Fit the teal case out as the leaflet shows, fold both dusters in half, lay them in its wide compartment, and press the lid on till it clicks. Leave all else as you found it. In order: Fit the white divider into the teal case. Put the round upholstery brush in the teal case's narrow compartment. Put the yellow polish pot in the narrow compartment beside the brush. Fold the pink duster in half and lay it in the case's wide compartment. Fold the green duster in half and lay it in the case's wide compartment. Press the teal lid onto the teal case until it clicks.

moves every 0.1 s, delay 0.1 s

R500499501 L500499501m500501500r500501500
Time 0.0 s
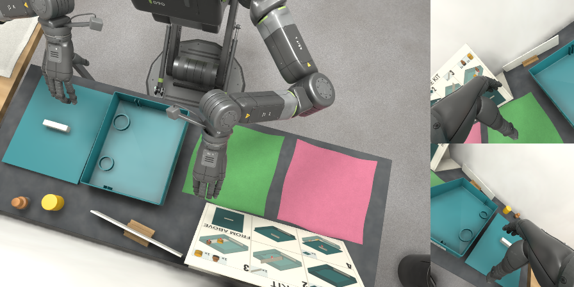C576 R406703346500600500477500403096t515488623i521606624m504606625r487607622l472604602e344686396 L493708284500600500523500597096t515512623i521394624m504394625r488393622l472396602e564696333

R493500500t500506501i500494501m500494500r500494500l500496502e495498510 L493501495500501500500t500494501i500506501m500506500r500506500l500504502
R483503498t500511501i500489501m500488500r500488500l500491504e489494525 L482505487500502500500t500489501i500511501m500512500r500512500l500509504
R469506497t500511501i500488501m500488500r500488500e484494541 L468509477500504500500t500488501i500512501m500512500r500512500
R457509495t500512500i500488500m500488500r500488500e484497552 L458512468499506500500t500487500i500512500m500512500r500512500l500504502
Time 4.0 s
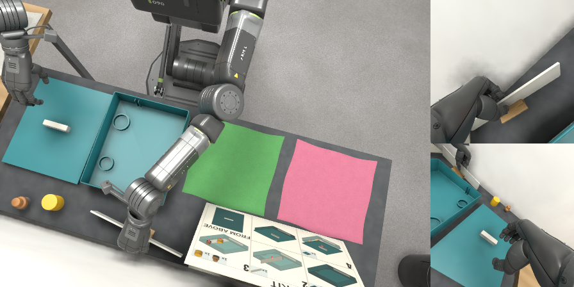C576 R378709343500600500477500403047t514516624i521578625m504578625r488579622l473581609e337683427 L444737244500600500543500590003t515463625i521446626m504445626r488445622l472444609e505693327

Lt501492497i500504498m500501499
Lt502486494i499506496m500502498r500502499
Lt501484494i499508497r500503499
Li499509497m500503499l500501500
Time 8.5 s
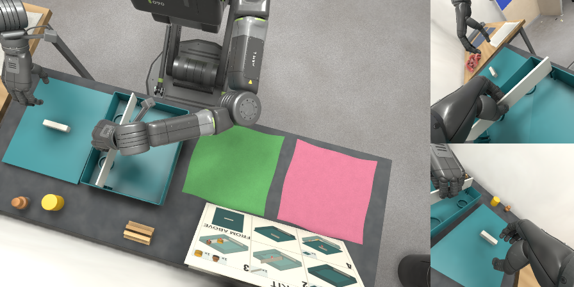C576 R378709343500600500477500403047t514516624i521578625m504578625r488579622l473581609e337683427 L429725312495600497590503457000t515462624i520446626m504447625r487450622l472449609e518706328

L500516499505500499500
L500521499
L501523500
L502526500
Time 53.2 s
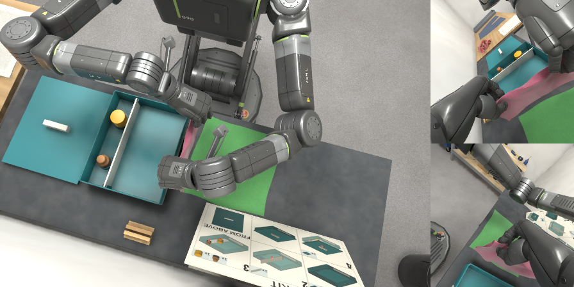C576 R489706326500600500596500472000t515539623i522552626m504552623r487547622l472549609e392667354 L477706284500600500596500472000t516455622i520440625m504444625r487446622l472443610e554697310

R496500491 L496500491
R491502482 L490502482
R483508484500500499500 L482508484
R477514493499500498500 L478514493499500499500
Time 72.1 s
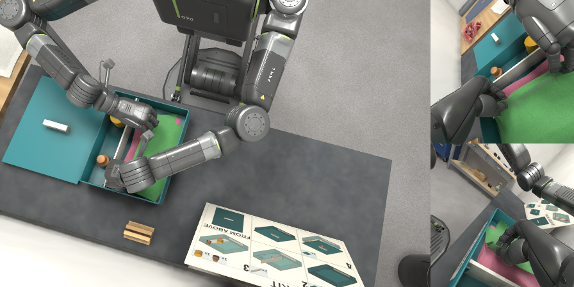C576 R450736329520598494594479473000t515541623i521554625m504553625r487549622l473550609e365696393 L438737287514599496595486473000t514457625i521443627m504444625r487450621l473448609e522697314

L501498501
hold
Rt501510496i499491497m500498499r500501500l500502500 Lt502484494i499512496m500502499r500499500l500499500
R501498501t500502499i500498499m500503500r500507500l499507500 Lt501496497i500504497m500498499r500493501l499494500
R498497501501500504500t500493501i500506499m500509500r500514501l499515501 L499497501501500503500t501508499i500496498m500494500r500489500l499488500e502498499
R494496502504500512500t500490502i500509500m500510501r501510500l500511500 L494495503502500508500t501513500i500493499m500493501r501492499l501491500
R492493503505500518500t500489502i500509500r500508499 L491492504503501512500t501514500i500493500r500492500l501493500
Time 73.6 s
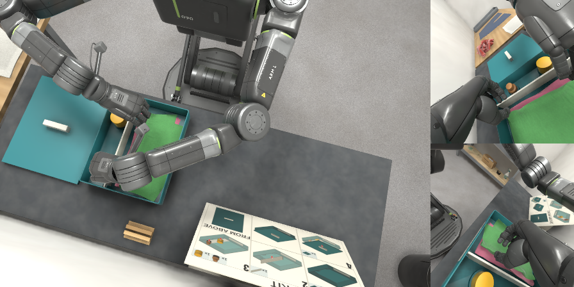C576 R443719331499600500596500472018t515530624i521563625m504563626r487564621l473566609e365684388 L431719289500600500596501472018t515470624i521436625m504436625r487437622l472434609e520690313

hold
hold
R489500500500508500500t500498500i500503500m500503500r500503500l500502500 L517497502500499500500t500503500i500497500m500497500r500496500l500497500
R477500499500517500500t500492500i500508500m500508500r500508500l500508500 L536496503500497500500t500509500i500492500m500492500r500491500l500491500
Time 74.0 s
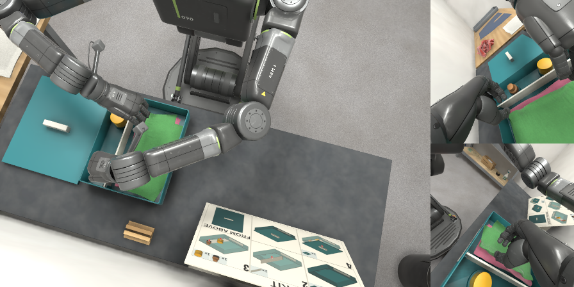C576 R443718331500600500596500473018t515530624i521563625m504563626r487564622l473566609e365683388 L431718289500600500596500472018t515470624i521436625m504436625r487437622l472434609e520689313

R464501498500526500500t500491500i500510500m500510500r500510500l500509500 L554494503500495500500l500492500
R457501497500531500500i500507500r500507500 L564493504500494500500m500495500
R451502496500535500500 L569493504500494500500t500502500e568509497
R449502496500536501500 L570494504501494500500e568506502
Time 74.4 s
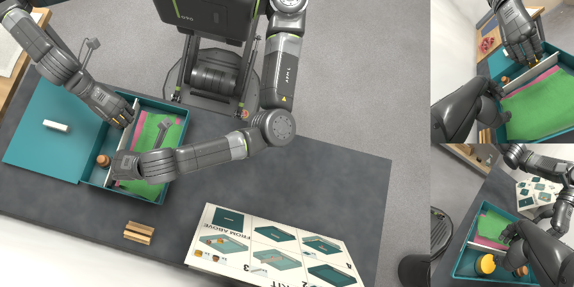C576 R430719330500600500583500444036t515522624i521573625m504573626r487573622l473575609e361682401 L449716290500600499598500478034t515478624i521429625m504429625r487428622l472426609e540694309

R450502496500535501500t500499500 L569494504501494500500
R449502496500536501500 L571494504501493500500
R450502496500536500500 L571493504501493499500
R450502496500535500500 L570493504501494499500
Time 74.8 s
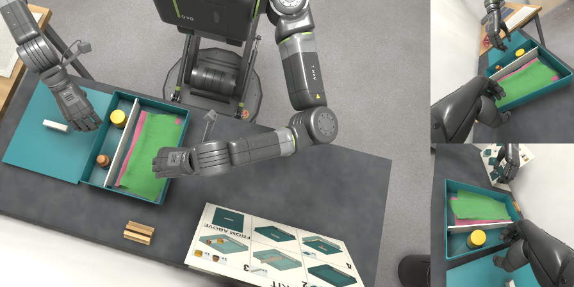C576 R409720328500600500545500411038t515521624i521573625m504574626r487574622l473575609e359681416 L477714291499600499599501487035t515479624i521428625m504428625r487428622l472426609e567696311

R451502496500535501500 L569493504500494500500
R451504496500534501500 L570493504500494500500
R456509497500528501500 L570493504501494499500e556490535
R463516498500520501500 L569493504501494499500
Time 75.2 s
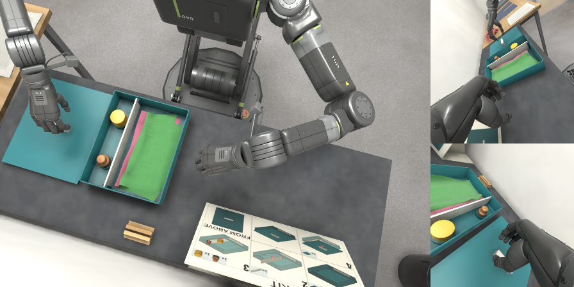C576 R389722326500600500498500400038t515521624i521573625m504574626r487574622l473575609e359680423 L505712293499600499600501496035t515479624i521428625m504428625r487428622l472426609e591696322

R474519498500511501500 L567493503501494500500
R483519499 L564495503500494500500
R492511499 L552495503500495500500
L537496503500497499500
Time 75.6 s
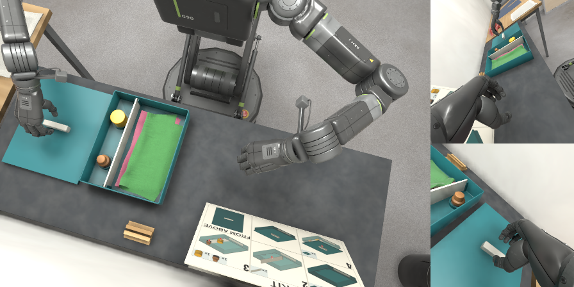C576 R377729325500600500479500402038t515521624i521573625m504574626r487574622l473575609e359681425 L532709294499600500600501505035t515479624i521428625m504428625r487428622l472426609e611690338

L519497502
hold
L501499500
R500499501 L500499500
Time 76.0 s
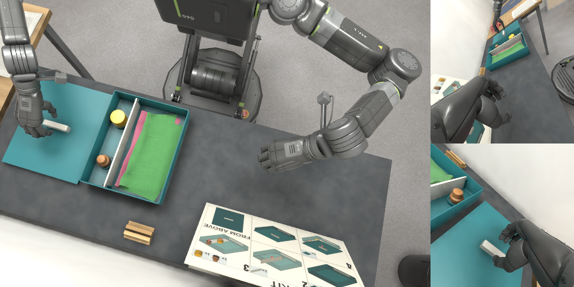C576 R376730325500600500479500402038t515521624i521573625m504574626r487574622l473575609e359681425 L542709295500600500600500508035t515479624i521428625m504428625r487428622l472426609e616688345

hold
hold
hold
L499500501
hold
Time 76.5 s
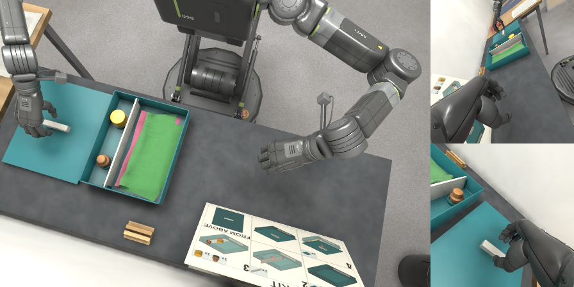C576 R376730325500600500479500402038t515521624i521573625m504574626r487574622l473575609e359681425 L542709294500600500600500508035t515479624i521428625m504428625r487428622l472426609e616688344

hold
hold
R500499501 L487501507500501500500t500495500i500505500m500505500r500505500l500505500
L472503513500503500500
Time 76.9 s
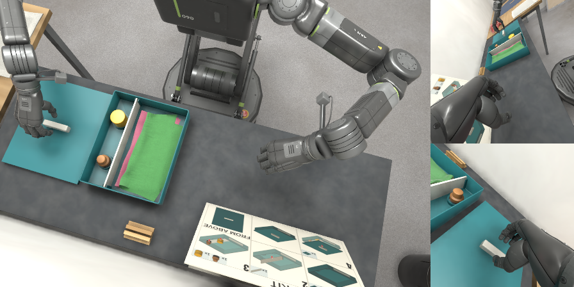C576 R376730325500600500479500402038t515521624i521573625m504574626r487574622l473575609e359681425 L541709295500600500600500508035t515478624i521429625m504428625r487428622l472426609e616688344

L457506520500505500500t500495500i500505500m500505500r500505500l500505500
L449507523500506500500t500496500i500504500m500504500r500504500l500504500e480511476
L446508525500507501500t500499500i500501500m500501500e473511472
L445508525500507501500t500494498i500503499m500502499e469512471
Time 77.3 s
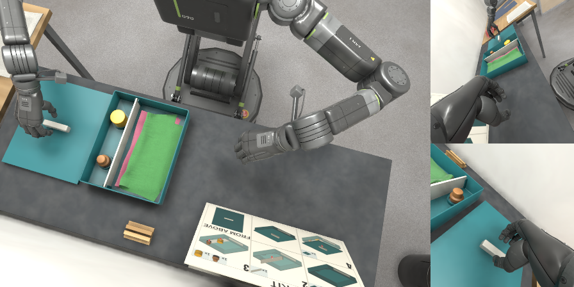C576 R376730326500600500479500402038t515521624i521573625m504574626r487574622l473575609e359681425 L524712302501600500600499500023t515472624i521435625m504435626r487434622l472432609e610691337

L445508525500507501500t499500500i500501500m500501500
L445508525500507500500t500494499i500503499m500502499
L446508526500507500500t501490498i500506499m500503499
L446508526500507501500t500501500i500499500m500499500
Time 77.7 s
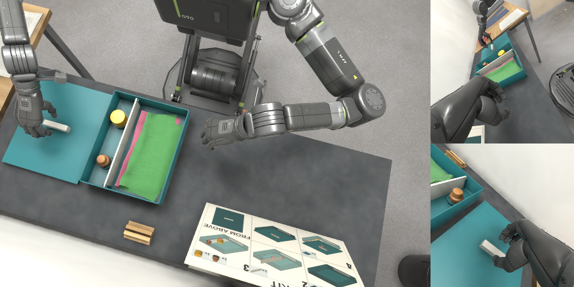C576 R376730325500600500479500402038t515521624i521573625m504574626r487574622l473575609e359681425 L501715312501600500600499490017t515468623i521437625m504436625r487435622l472433609e596696325

L446507525500507501500t500505501i500497501m500499501
L446508525500507501500
L446508526500507500500
L447509525500507500500e446504486
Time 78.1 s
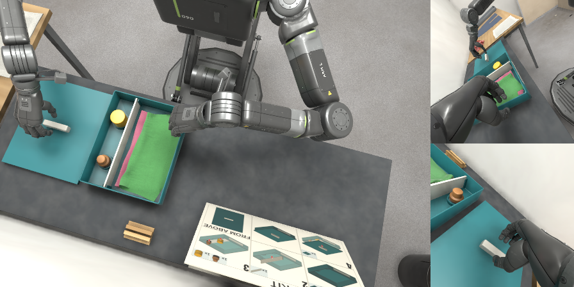C576 R376730325500600500479500402038t515521624i521573625m504574626r487574622l473575609e359681425 L479719322500600500598500481020t515470624i521436625m504436625r487435622l472433609e576701316

L452515522499506501500
L460523519499505501500
L472532514500503501500
L483538509
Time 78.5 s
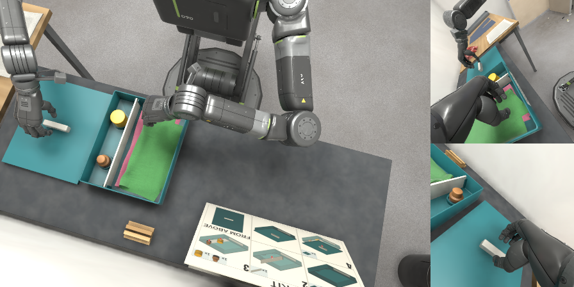C576 R375730326500600500479500402038t515521624i521573625m504574626r487574622l473575609e359681425 L460726331501600500596499473020t515471624i521436625m504436625r487435622l472433609e556704312

L491536505
L495528504
L498516502
hold
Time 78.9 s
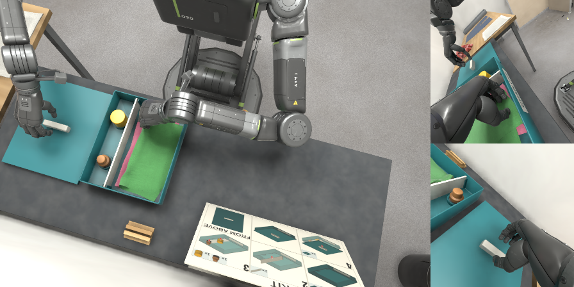C576 R376730325500600500479500402038t515521624i521573625m504574626r487574622l473575609e359681425 L456740333500600500596500472020t515471624i521436625m504436625r487435622l472433609e553712315

hold
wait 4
L502498500
hold
hold
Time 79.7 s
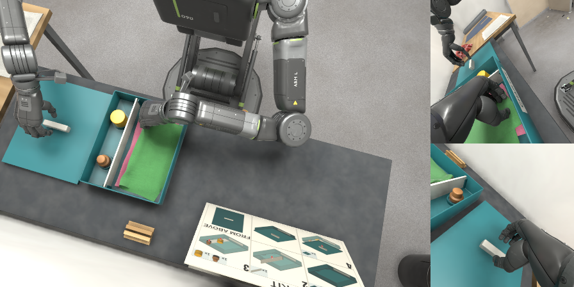C576 R376730326500600500479500402038t515521624i521573625m504574626r487574622l473575609e359681425 L456740333500600500596500472020t515471624i521436625m504436625r487435622l472433609e553713315

hold
L501501500
L501502500
L501502501
hold
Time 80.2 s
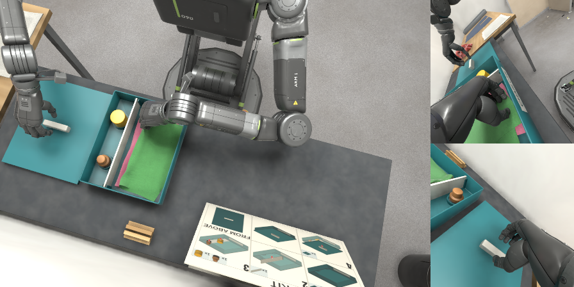C576 R376730326500600500479500402038t515521624i521573625m504574626r487574622l473575609e359681425 L456741333500600500596500472020t515471624i521436625m504436625r487435622l472433609e553713315

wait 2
L502499499m500499500
L504499496t499500501
L505499494
L506499493
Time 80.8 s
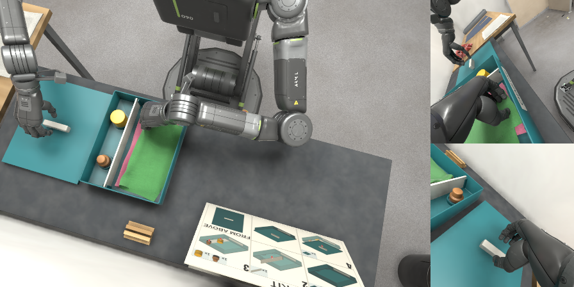C576 R376730326500600500479500402038t515521624i521573625m504574626r487574622l473575609e359681425 L457741332500600500596500472020t515471624i521436625m504435625r487435622l472433609e554713315

L506499493
L506499494
L504499496m499500500
hold
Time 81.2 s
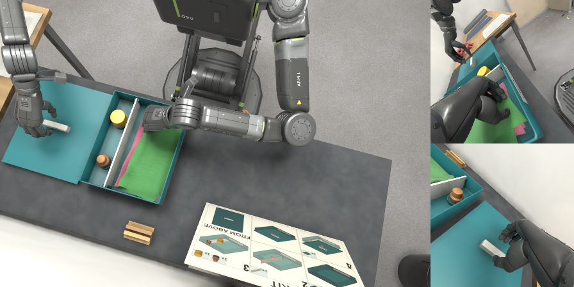C576 R376730325500600500479500402038t515521624i521573625m504574626r487574622l473575609e359681425 L459741329500600500596500472020t515470625i521436625m504435625r487435622l472433609e556712315

Lt501500499
hold
Lm501500500
Lt500501500
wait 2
L500500502
L498500503
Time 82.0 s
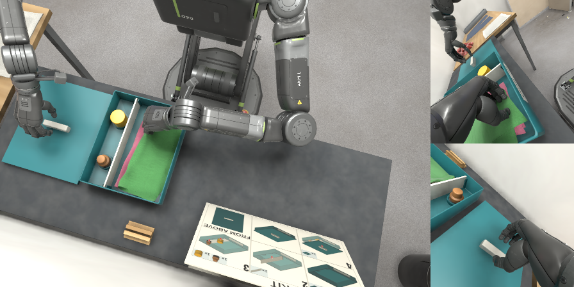C576 R376730326500600500479500402038t515521624i521573625m504574626r487574622l473575609e359681425 L459741329500600500596500472020t515471624i521436625m504435625r487435622l472433609e556712315

L496500505
L494500506
L493499507
L493499507
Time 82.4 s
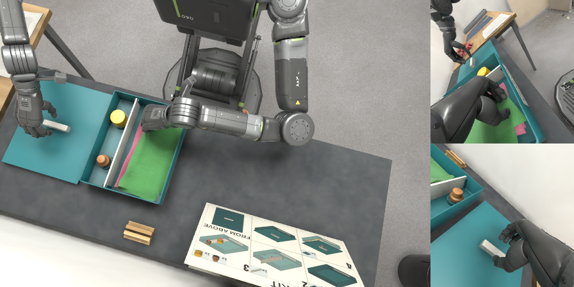C576 R376730326500600500479500402038t515521624i521573625m504574626r487574622l473575609e359681425 L457741330500600500596500472020t515471624i521436625m504436625r487435622l472433609e554713315

L493500507
L494500506
L497499505t500499501m499500501
L499498503
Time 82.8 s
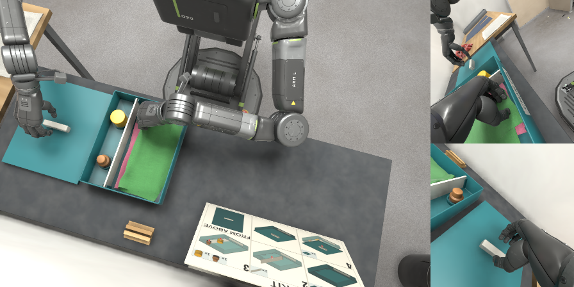C576 R376730326500600500479500402038t515521624i521573625m504574626r487574622l473575609e359681425 L454741333500600500596500472020t515471624i521436625m504436625r487435622l472433609e551713315

L500493501i500499501
L500487499
L496485492
L491487485t500500499i500501499m501500499
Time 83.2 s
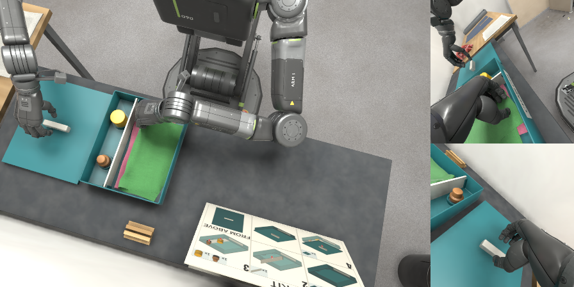C576 R376730326500600500479500402038t515521624i521573625m504574626r487574622l473575609e359681425 L453739333500600500596500472020t515470625i521435626m503436626r487435622l472433609e550712315

L490492482
L492495485
L496498491t500501500
hold
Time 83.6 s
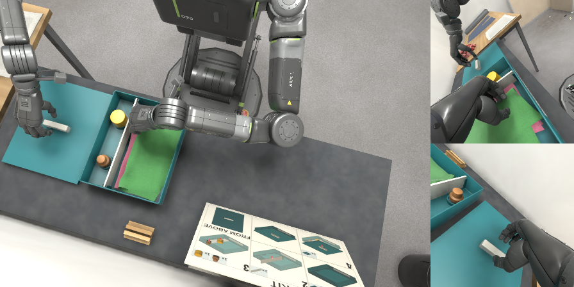C576 R376730325500600500479500402038t515521624i521573625m504574626r487574622l473575609e359681425 L449736327500600500596500472019t515470624i521436625m504436625r487435622l472433609e546709313

hold
hold
L498504501
L496509501
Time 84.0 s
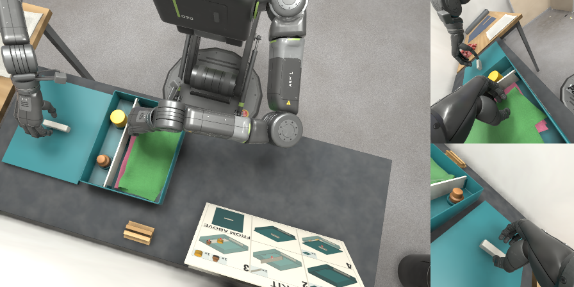C576 R376730326500600500479500402038t515521624i521573625m504574626r487574622l473575609e359681425 L449735326500600500596500472020t515471624i521436625m504436625r487435622l472433609e546709313

L498511501
L503509499
L508506497
L510503496
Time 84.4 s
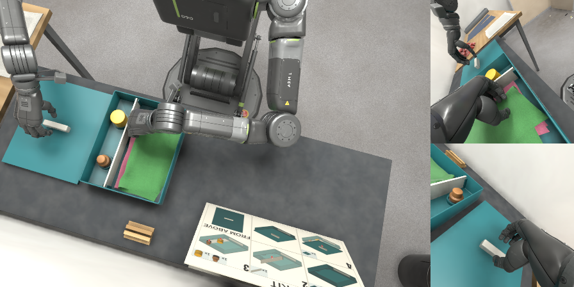C576 R376730326500600500479500402038t515521624i521573625m504574626r487574622l473575609e359681425 L448740325500600500596500472020t515471624i521436625m504436625r487435622l472433609e545711314

L511501496
L512500496
L512499495
L512499495
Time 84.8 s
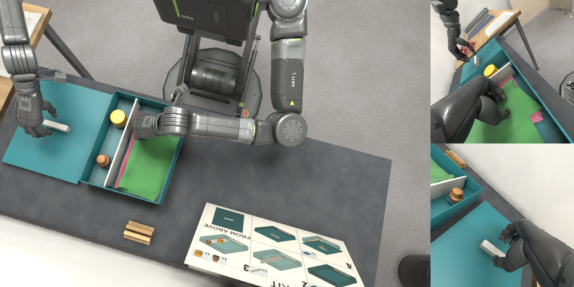C576 R376730325500600500479500402038t515521624i521573625m504574626r487574622l473575609e359681425 L453741323500600500596500472020t515471624i521436625m504436625r487435622l472433609e550712315

L512499495e511496499
L512499495
L508499497
hold
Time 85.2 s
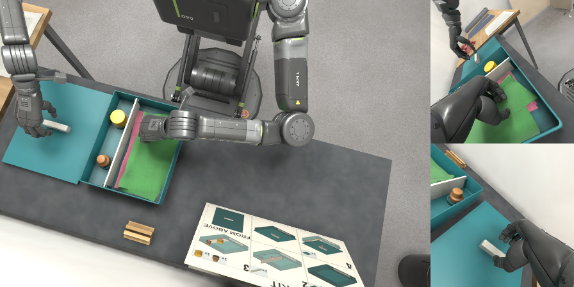C576 R376730326500600500479500402038t515521624i521573625m504574626r487574622l473575609e359681425 L457740321500600500596500472020t515471624i521436625m504436625r487435622l472433609e554711314

hold
hold
R507487501500493500500t500501500i500499500m500499500r500496500l500497500 L500490499t500505500i500495500m500495500r500495500l500495500
R516477501500484500500t500506499i500498499m500498499 L500481498
R531475501499475500500t500502500i500498500m500497500r500498500 L500470497
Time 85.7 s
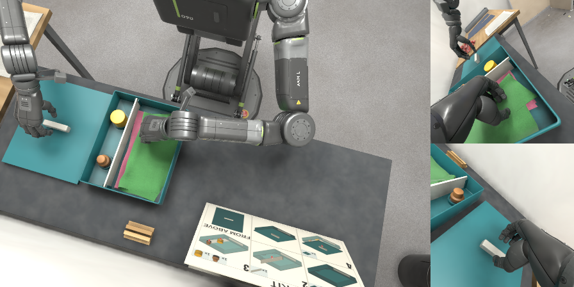C576 R376729326500600501482501402038t515521624i521573625m504574626r487573622l473575609e359681425 L457740321500600500596500472022t515472624i521435625m504435625r487434622l472432609e555710314

R547483502500469500500t500502500i500499500m500499500r500499500 L499465496
R557490502500466500500t500507499i500496500m500498500e499498484 L496464488
R562496502500466500500t500499500i500501500m500499500 L492468479
R562498502500467499500t500505499i500498500m500497500 L489479470
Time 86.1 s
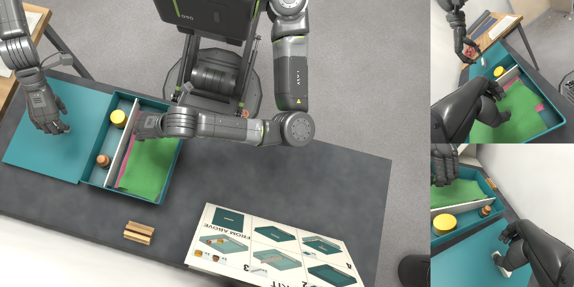C576 R393722326499600500522500402031t515525624i521571625m504571625r487570622l473573609e359680422 L456727318500600500596500472029t515475624i521431625m504431625r487430622l472428609e552704311

R563500503500467499500t500497501m500499500 L486490464
R564499503500466500500i500499500 L485497460
R563499503500466500500 L485500461
R563499503500466500500e510504452 L485503462
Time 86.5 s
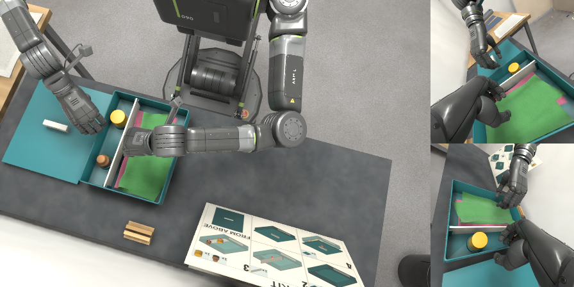C576 R418722327500600500563500423029t515525624i521569625m504569625r487570622l473573609e359682409 L450722304500600501596500472029t515475624i521431625m504431625r487430622l472428609e544699310

R562500503500467499500e514504450 L487508466
R558504502500470499500e518506450 L490515474
R550511502500475500500 L494521482
R538523502500484500500 L496526489
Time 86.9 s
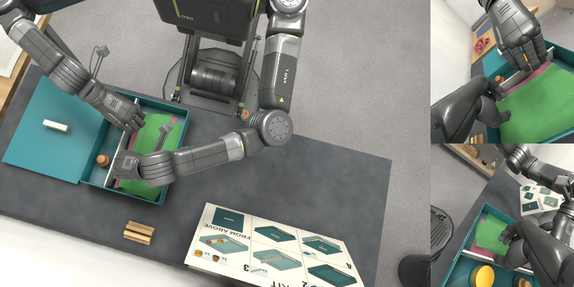C576 R442723327500600500591500459030t515524625i521569625m504569625r487570622l473573609e365684389 L445725290500600501596500472029t515475624i521431625m504431625r487430622l472428609e535697310

R526532502 L497526492
R515532502 L498521495
R509525502 L499514496
R505514501 L500507498
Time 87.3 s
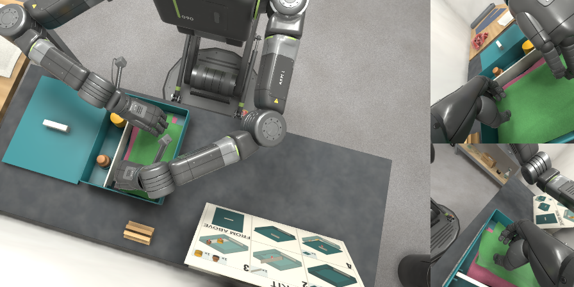C576 R453734328500600500596500472030t515524625i521569625m504569625r487570622l473573609e370690380 L443736286500600500596500472029t515475624i521431625m504431625r487430622l472428609e532701312

hold
hold
hold
R501504501 L502504502
R501509501 L502509502
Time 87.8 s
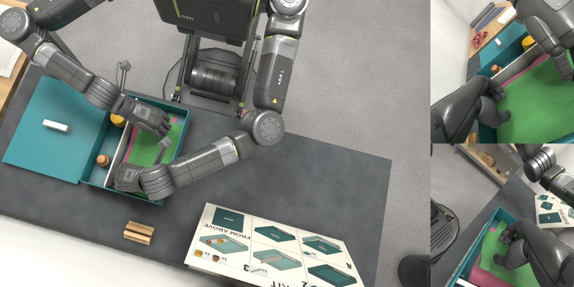C576 R455738328500600500596500472030t515524625i521569625m504569625r487570622l473573609e370692380 L442738286500600500596500472029t515475624i521431625m504431625r487430622l472428609e532701312

R502509500 L502509501
R502504500 L502504500
R504501500 L504501500
R506500499 L507500500
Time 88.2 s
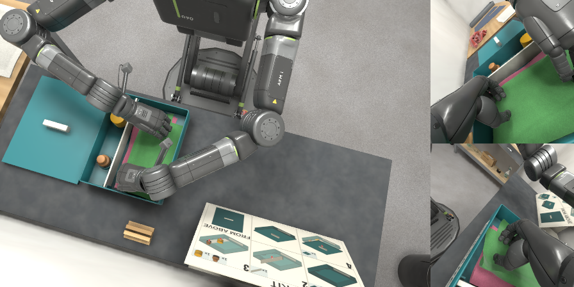C576 R455741328500600500596500472030t515524625i521569625m504569625r487570622l473573609e370694380 L443741286500600500596500472029t515475624i521431625m504431625r487430622l472428609e532703313

R509499498 L509499499
R510499498 L510499498
R509499499i500500501e504498492 L509499498e508498498
R507499499 L507499499
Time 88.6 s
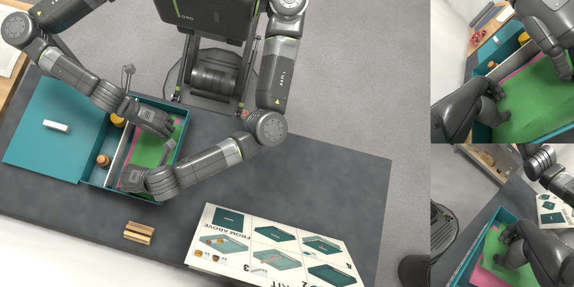C576 R458741327500600500596500472030t515524625i521569625m504569625r487570622l473573609e372694378 L445741285500600500596500472029t515475624i521431625m504431625r487430622l472428609e534704313

R505499499 L505498500
R503498500 L503497500
R500491501 L500490501
R497483502i500501500 L497482502
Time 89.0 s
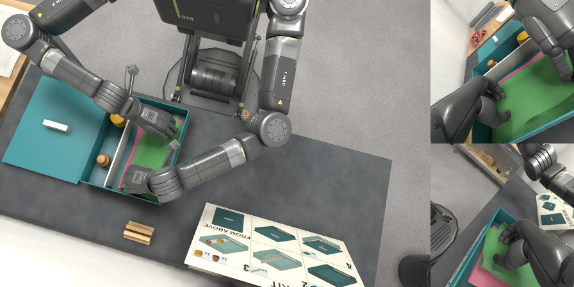C576 R459741326500600500596500472030t515524625i521568626m504569625r487570622l473573609e373693376 L447741285500600500596500472029t515475624i521431625m504431625r487430622l472428609e537703312

R490481504 L489480504
R482485506 L482484506
R476492508 L479492507
R475497508 L482498506
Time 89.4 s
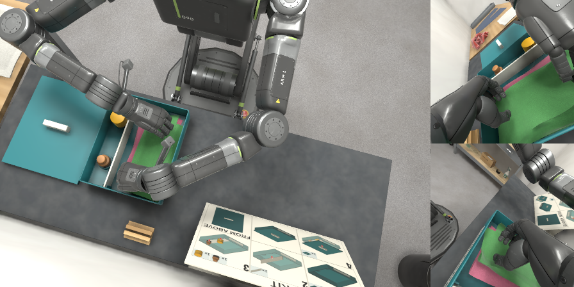C576 R455735328500600500596500472030t515524625i521569626m504569625r487570622l473573609e370691379 L443735286500600500596500472029t515475624i521431625m504431625r487430622l472428609e533700312

R484500505 L490500504
R495500502 L497500502
hold
hold
